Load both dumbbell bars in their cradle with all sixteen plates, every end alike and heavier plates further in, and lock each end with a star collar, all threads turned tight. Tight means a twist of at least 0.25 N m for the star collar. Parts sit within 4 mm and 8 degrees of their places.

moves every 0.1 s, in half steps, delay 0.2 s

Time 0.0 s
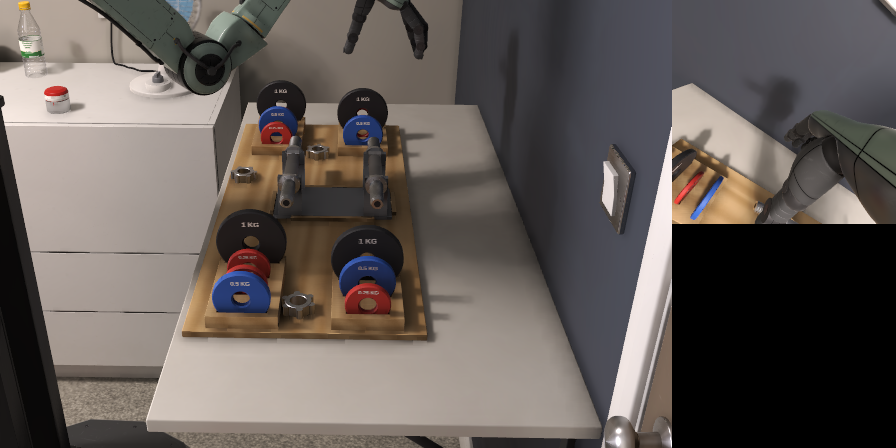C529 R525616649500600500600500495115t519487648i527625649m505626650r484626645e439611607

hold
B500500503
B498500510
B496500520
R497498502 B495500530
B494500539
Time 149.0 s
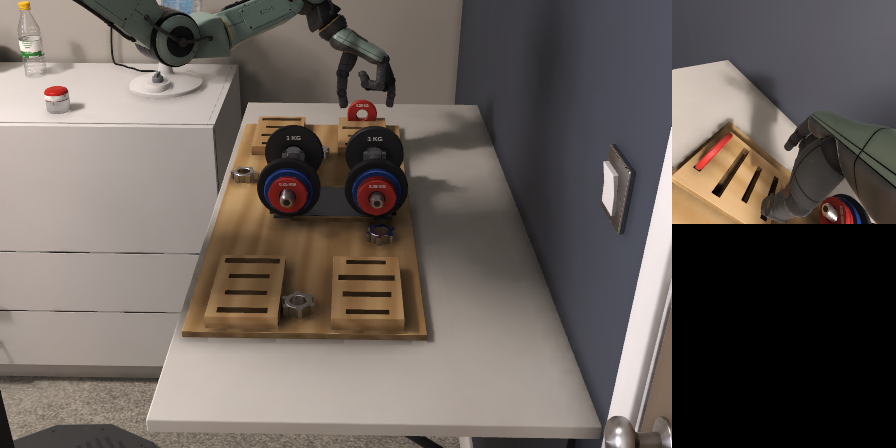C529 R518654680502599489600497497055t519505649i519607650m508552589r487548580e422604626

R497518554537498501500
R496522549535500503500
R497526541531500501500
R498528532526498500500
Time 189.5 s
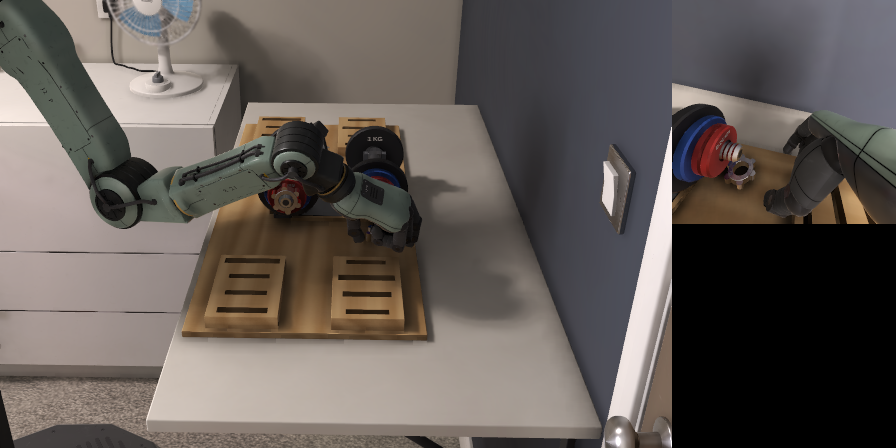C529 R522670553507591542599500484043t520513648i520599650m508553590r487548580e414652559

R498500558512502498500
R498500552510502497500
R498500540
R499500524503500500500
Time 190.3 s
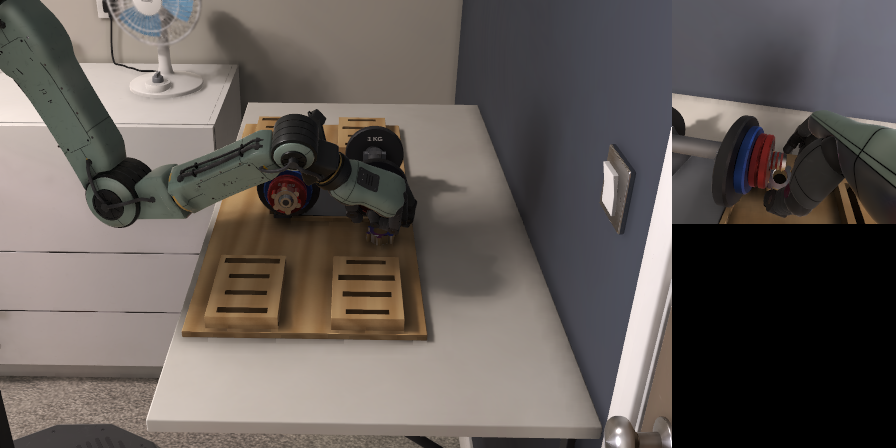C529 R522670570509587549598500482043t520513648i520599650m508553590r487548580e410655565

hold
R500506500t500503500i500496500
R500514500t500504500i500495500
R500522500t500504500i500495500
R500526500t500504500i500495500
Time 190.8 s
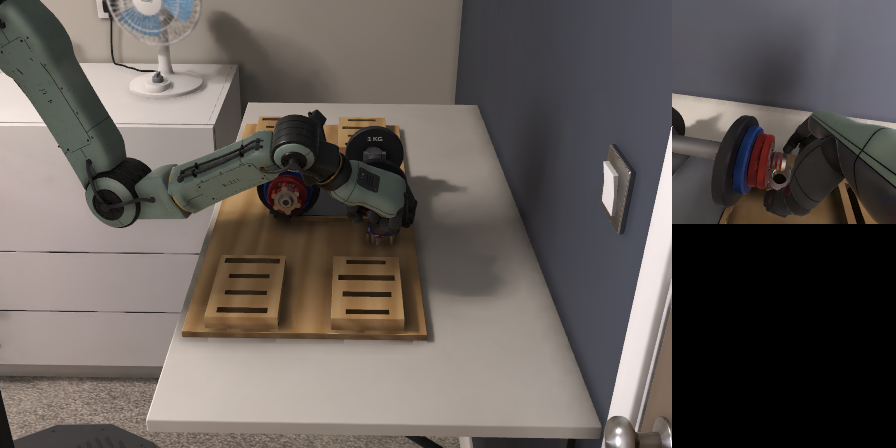C529 R522670569509587549598500482043t520514648i520598650m508553590r487548580e410655565

R500522500500498500500t500504500i500495500
R500516500t500504500i500495500
R500508500t500504500i500495500
Rt500504500i500495500
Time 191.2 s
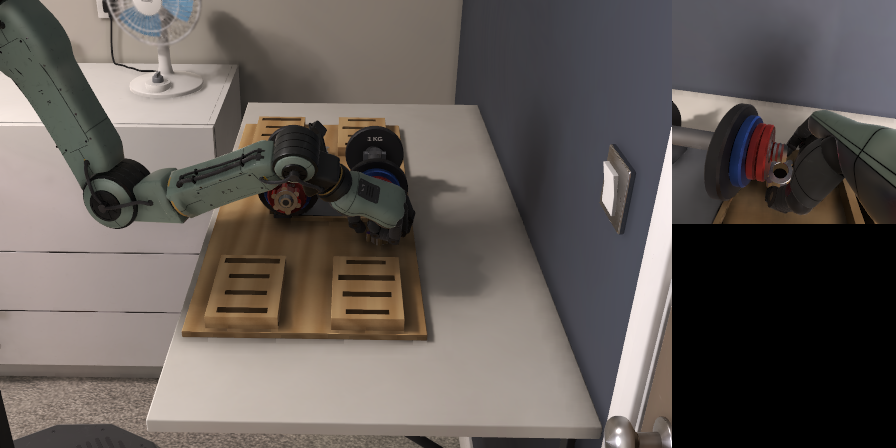C529 R522675569508587549599500483034t520519648i520591650m508553590r487548580e409656565

R500500500i500495500
Rt500504500i500495500
Rt500504500i500495500
Rt500504500i500499500
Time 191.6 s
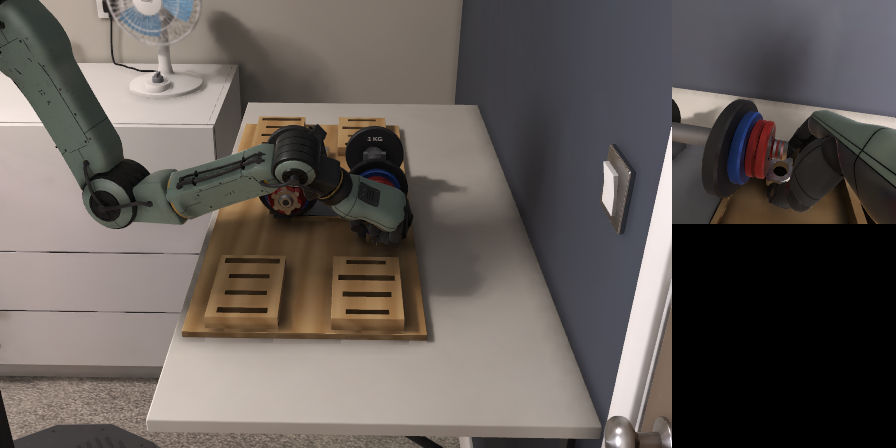C529 R522676569508587549599500483027t520523648i520586650m508553590r487548580e408656565

Rt499500500i500498500
Rt500511498i501488497m500500498r500500498
Rt501521495i503478494m500499496r500500496
Rt503529492i505471490
R500490500i504473491m500500496r500500496
R502480499t502526493i504475492m500500496r500500497
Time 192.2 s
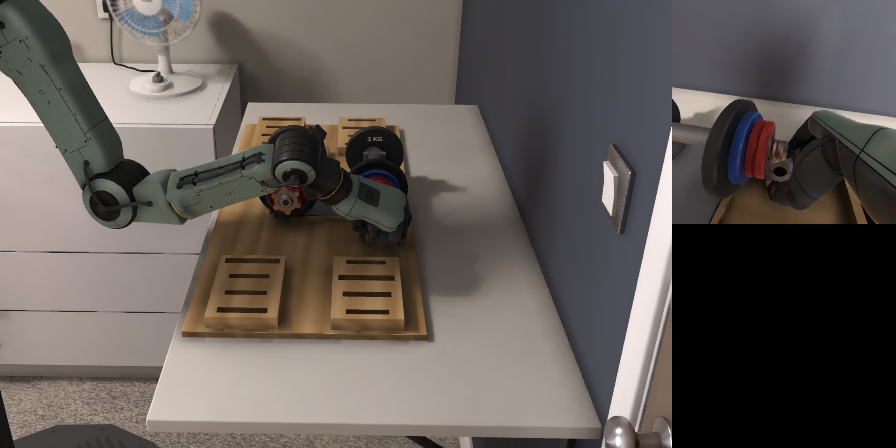C529 R522676569508587549599500483022t520526648i520581650m508553588r487548578e408656565

R507478487t501522495i503479494m500500496r500500497
R513480474494500499500t500514498i502485497m500500496r500501497
R524476469486498501500t501516497i502484496m500500496r500501497
R534472468477498503500t502519496i503481495m500500496r500501497
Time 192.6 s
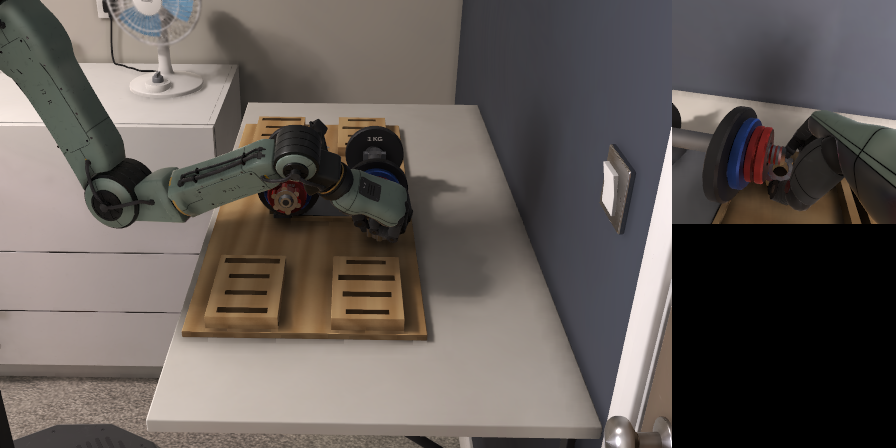C529 R522674569508587549599500483021t520527648i520581650m508552583r487548574e410655564

R539468479470498504500t502522495i503479494m500500497r500501497
R542460492466498502500t503525494i504476493m500501497
R541454513466498502500t503528492i505473491r500501498
R539452530464498503500t503529492i505472491m500501499r499502499
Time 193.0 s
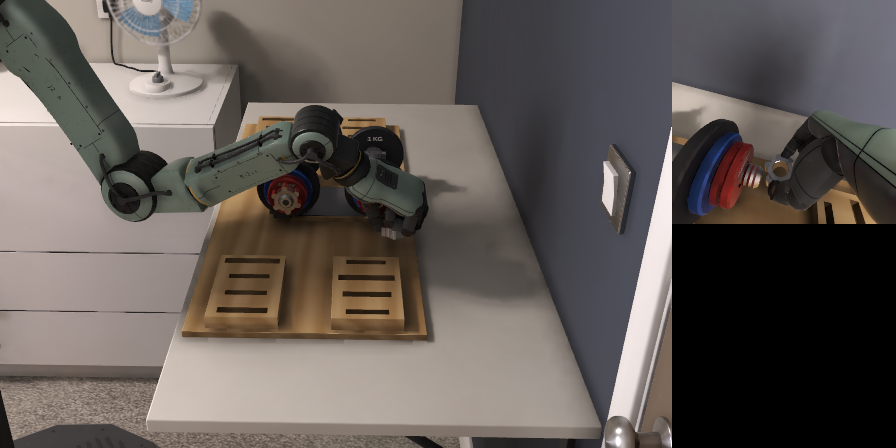C529 R529668561506594535599499485021t519526649i520581650m508552578r487550569e419650563

R536450545464498503500
R533450558466498502500m500501500
R528454570466496502500
R524456578465496505500
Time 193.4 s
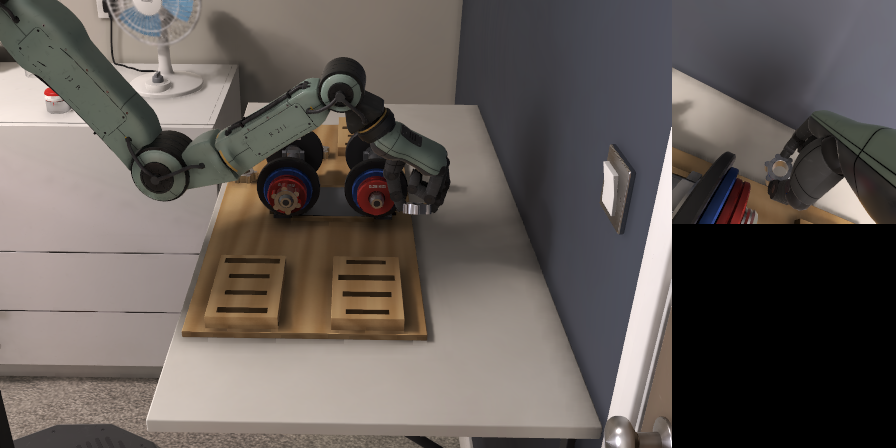C529 R537659564504599512599498486021t520527648i521581650m508553576r486551568e431643569

R519458585465498505500
R517462592466498502500
R512470595466496502500
R509474598466496502500
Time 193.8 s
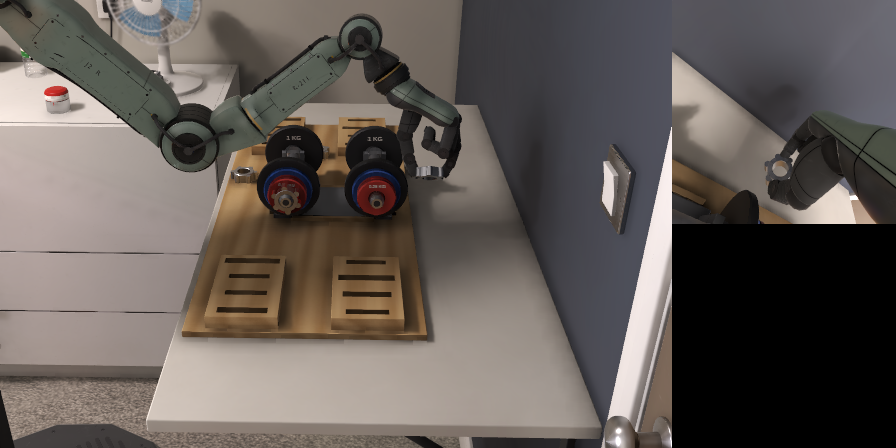C529 R544648581501598482599497490022t520527648i521581650m508554576r486552568e439635583

R503480600466498502500
R498488601467498503500
R493496603467496503500
R487502602466496502500
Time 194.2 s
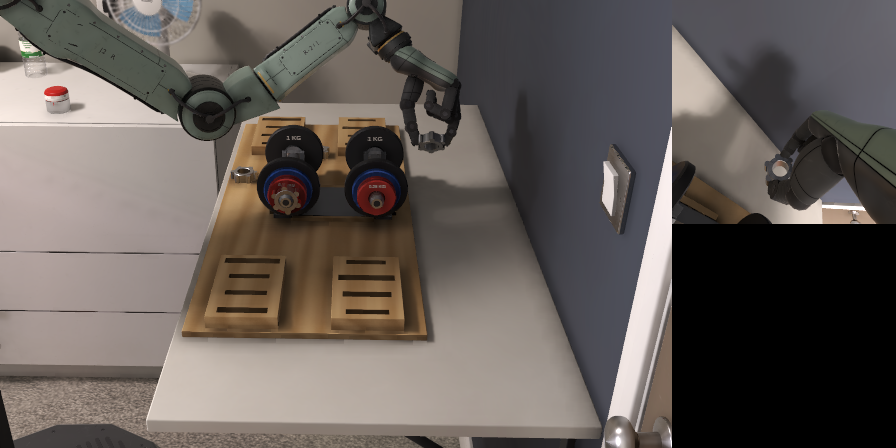C529 R546642601500590457600497492022t520527649i521581650m508554576r486552568e442628601

R481510602466496502500
R475516597467496503500t504529492
R469524586468498502500
R464530577471498502500
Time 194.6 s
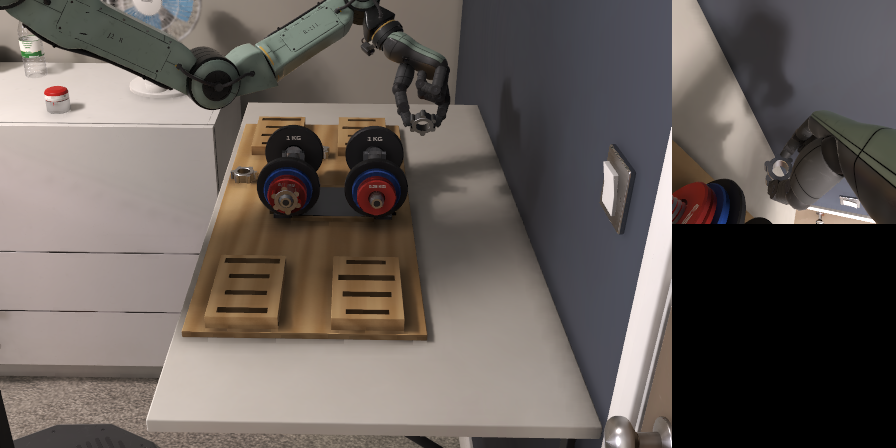C529 R543642623499576435600498495022t520527649i521581650m508554576r486552568e441620618

R458538569474496503500
R451544557476496501500
R447550542481498502500
R446550525490498503500
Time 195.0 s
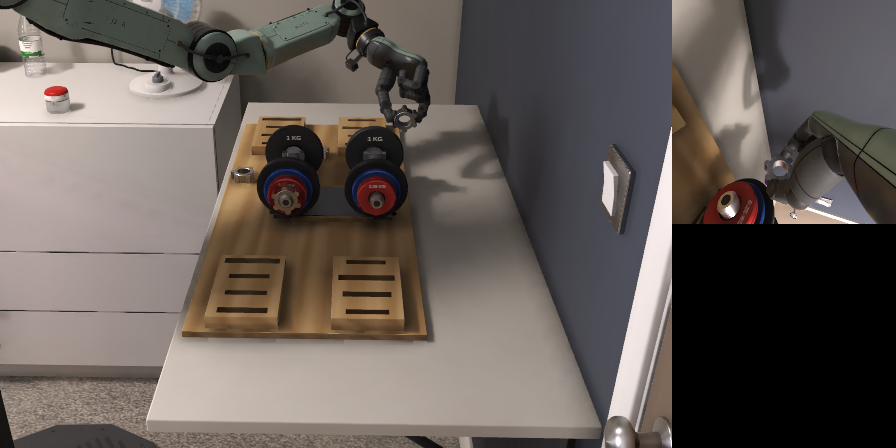C529 R535648640498559419600499497022t522527649i521581650m508554576r486552568e438612632

R453544509496500501500
R469532496
R483516495
R492508496
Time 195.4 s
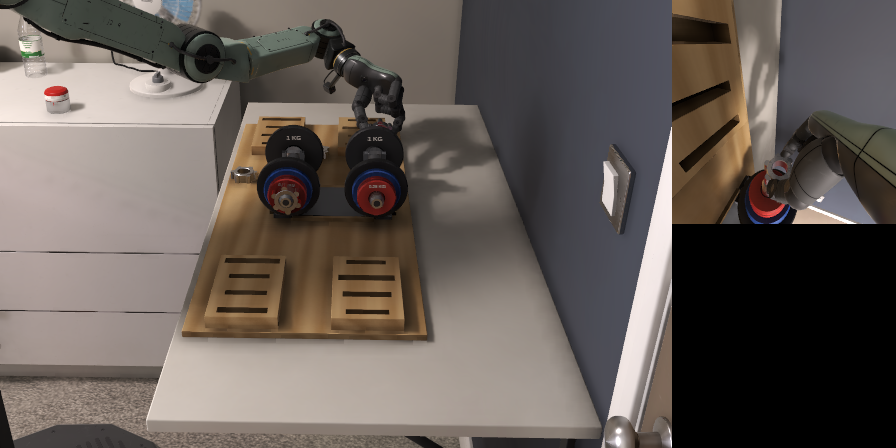C529 R524658646499550413600500499022t522527649i521581650m508554576r486552568e431616636

hold
hold
hold
R499498493
